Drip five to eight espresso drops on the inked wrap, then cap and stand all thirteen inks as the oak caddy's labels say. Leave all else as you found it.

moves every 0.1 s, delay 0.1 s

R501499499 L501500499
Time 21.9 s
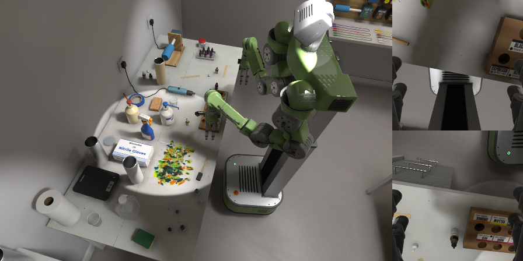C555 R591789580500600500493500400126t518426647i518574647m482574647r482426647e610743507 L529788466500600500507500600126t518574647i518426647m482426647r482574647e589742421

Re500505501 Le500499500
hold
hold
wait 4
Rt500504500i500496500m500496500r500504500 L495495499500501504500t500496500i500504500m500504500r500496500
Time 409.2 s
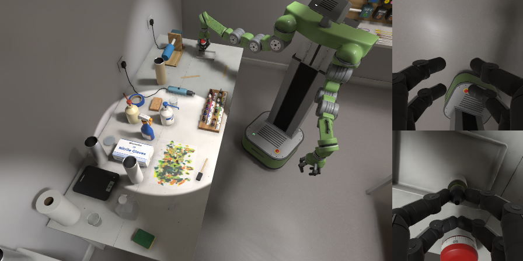C555 R525814694500600499400500490011t518487646i518514645m482504642r482494642e583756644 L660799403499600499408500539027t519522646i518478646m482478646r482522647e690754472

R502498500t500517492i500475488r500516492
R502494500t500518492m500483491r500517492
R501489500t501517492i500475488m500484491r500516492
R501478499
R501469497t500516493i500477489m500485492r500515492
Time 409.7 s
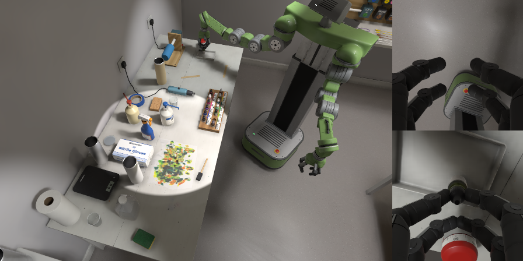C555 R525812694500600499400500490011t518487646i518514646m482504643r482494643e583756644 L660799403499600499408500539027t519522646i518478646m482478646r482522647e690754472

R500465488500497500500m500486493r500514493
R499468478500494500500
R498477463500491500500t500515493i500478490m500487493
R497485452500489500500r500513493
R496491445500487499500i500479491r500513494
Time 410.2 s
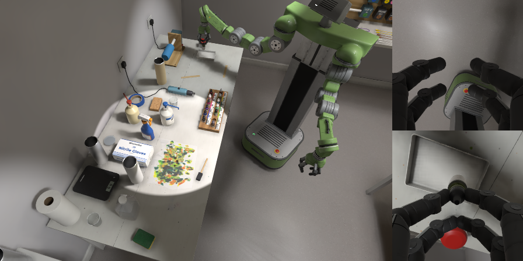C555 R524797686500600500402500483011t518486646i518514646m482505643r482494643e583754639 L660799403499600499408500539027t519522646i518478646m482478646r482522647e690754472

R496493443499486499500t501515494m500487494
R496494441499486499500
R496493441499486500500
R496493441499485499500t500514494i500480491m500488494r500512494
R496493441499485499500t500512494i500481492m500490495r500510495
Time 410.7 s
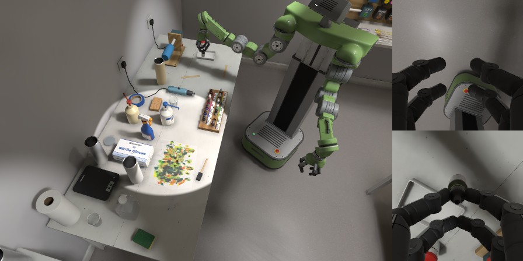C555 R521793656499600500409500460012t519487646i518514646m482505643r482494643e586757622 L660799403499600499408500539027t519522646i518478646m482478646r482522647e690754472

R496494441499486499500t500512495i500483493m500491496r500509496
R496494441499486500500t500511495m500492496r500508496
R496493441500486500500i500484493
R496493441500486499500
R496493442499486499500
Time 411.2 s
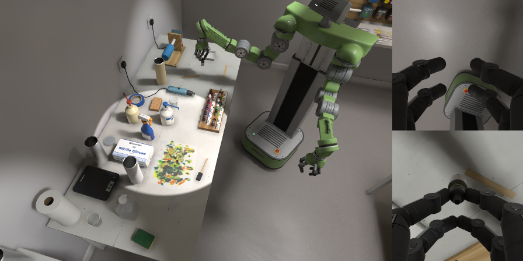C555 R519790625500600500422500437012t519486646i518514646m482505644r482493643e588755607 L660799403499600499408500539027t519522646i518478646m482478646r482522647e690754472

R498494442499486500500
R501495443499486500500
R504497442499486500500
R508499442499486500500
R511501442500486500500
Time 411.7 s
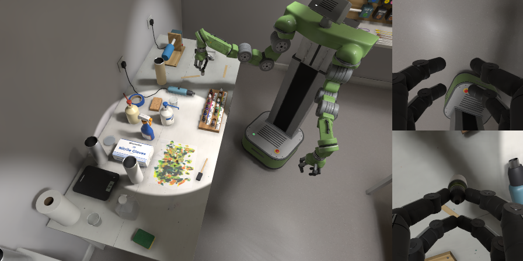C555 R518787595500600500440500420012t519486646i518514646m482505644r482493643e590752593 L660799403499600499408500539027t519522646i518478646m482478646r482522647e690754472

R512502443500486500500
R512502443499486500500
R512502442499486500500
R512502442499486500500
R512502443499486500500
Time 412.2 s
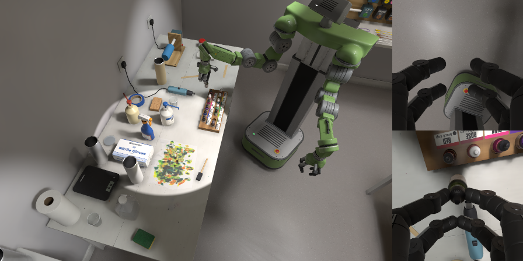C555 R523789564500600501463501407012t519486646i518514646m482505644r482493643e593754580 L660799403499600499408500539027t519522646i518478646m482478646r482522647e690754472

R512502443499486500500
R512502443500487500500
R512501443500487500500
R512501443499486500500
R512502444499486500500
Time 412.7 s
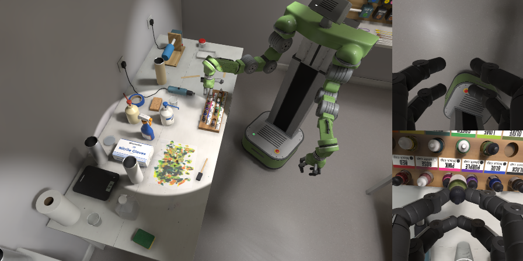C555 R529790533500600501487501401012t519486646i518514646m482505644r482493643e593754566 L660799403499600499408500539027t519522646i518478646m482478646r482522647e690754472

R512502449499487500500
R510501455499489500500
R507500469499493500500
R505500483499495500500
R503500494
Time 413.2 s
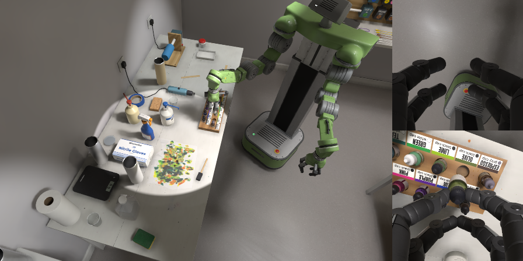C555 R534791508501600501508501400012t519486646i518514646m482505644r482493643e591754552 L660799402499600499408499539027t519522646i518478646m482478646r482522647e690754472

R501499499
hold
Re503488503
hold
Ri501483493
R500499502
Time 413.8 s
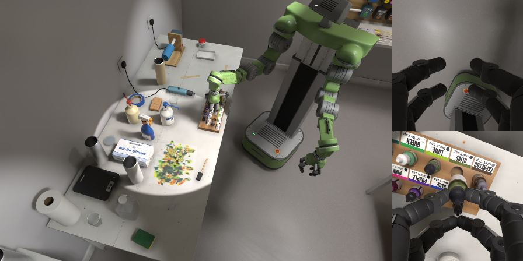C555 R535791506501600501510500401012t519486646i518514646m482505644r482493643e591754551 L660799403499600499408499539027t519522646i518478646m482478646r482522647e690754472

R500499503
Ri501483493
Ri501483493
Ri501483493
Ri501483493
R500502501i501483493
R500506501i501483493
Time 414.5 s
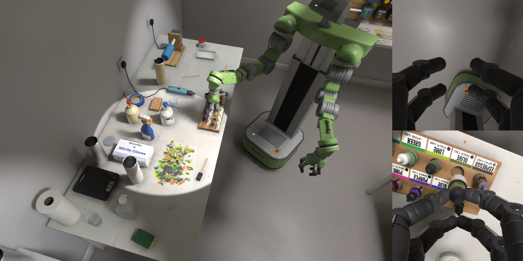C555 R535791506501600500510500401012t519486646i518514646m482505644r482493643e591754552 L660799403499600499408499539027t519522646i518478646m482478646r482522647e690754472

R501513502i501483493e500508500
R501522502i501483493e501510501
R500528501500500500500i502483493e502512501
R500530501i502483493
R501528501500500500500i502483493
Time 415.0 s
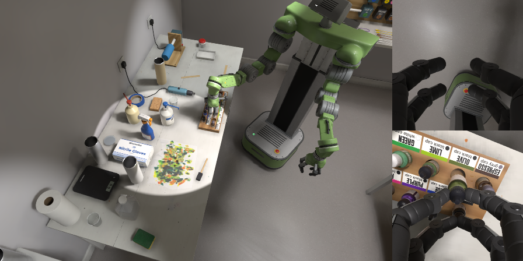C555 R534802506501600501510501401012t519486646i518514646m482505644r482493643e592759552 L660799403499600499408499539027t519522646i518478646m482478646r482522647e690755472

R501524502i502483493
R500517501500500500500i502483493
R500512501i502484493
R501507501i502484493
R501504502i502483493
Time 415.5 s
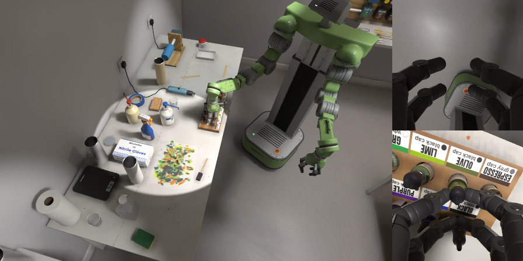C555 R534812506501600501510501401012t519486646i518514646m482505644r482493643e592766553 L660799403499600499408499539027t519522646i518478646m482478646r482522647e690754472

Ri502483493
Rt500512495i502483493r500509496
R500501501i502483493m500491495
Ri502483493
Ri502483493
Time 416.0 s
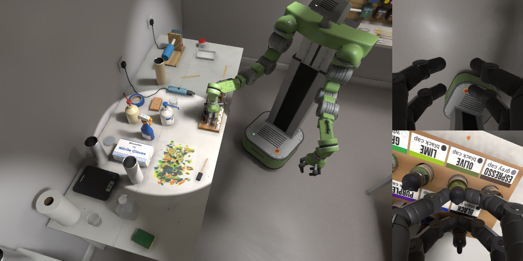C555 R534813506501600501510501400012t519486646i518514646m482505643r482493643e593766553 L660799403499600499408499539027t519522646i518478646m482478646r482522647e690755472

Rt500506498i501491497m500496498r500505498
Rt500501500i500499500m500500501r500501500
Rt500499500i500501500m500501500r500499500
Rt500498500i500501500m500501500r500498500
Rt500498500i500502500m500502500r500498500
Rt500497500i500502500m500503500r500497500
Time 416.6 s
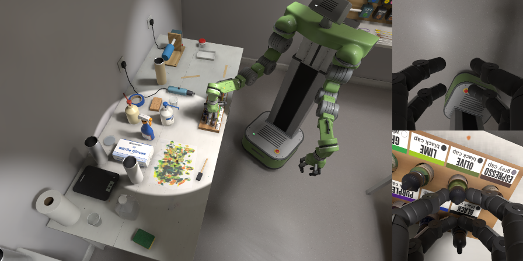C555 R534813506501600501510501401016t519484646i518516646m482507644r482491644e592767553 L660799403499600499408499539027t519522646i518478646m482478646r482522647e690755472

Rt500494500i500507500m500511501r500491501
Rt500495500i500506500m500512502r500490502
Ri500503500m500511502r500491502
R501499501r500494501
R501498501m500504501r500496501
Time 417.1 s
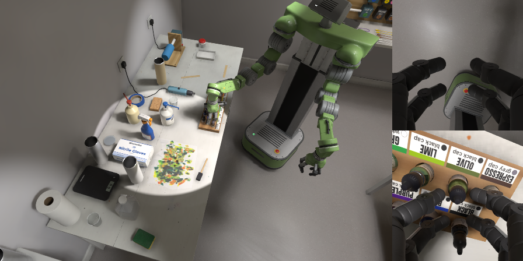C555 R534813506501600501510501401028t519478647i518522646m482519646r482481646e593767553 L660799403499600499408499539027t519522646i518478646m482478646r482522647e690754472

R501495501
R501488501
R500480501
R500472501
R501464501
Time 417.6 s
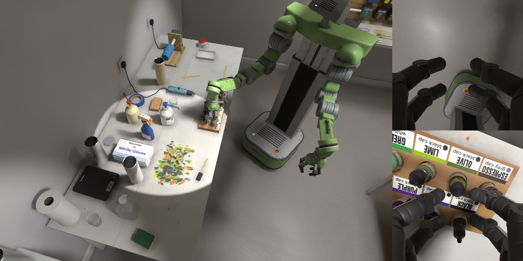C555 R534807506501600501510501401027t519478647i518522646m482522647r482478646e592764553 L660799403499600499408499539027t519522646i518478646m482478646r482522647e690754472

R501460501
R501461501
R501470501
R501481501
R501490501
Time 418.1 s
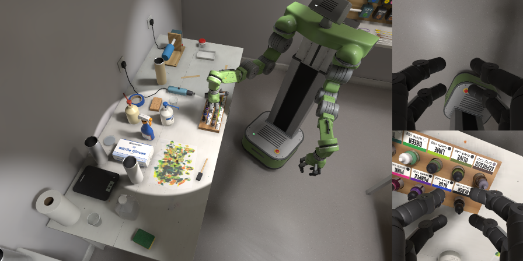C555 R534790506501600501510501400027t519478647i518522646m482522647r482478646e591751552 L660799403499600499408499539027t519522646i518478646m482478646r482522647e690755472

Re499489499
R500498501
hold
hold
hold
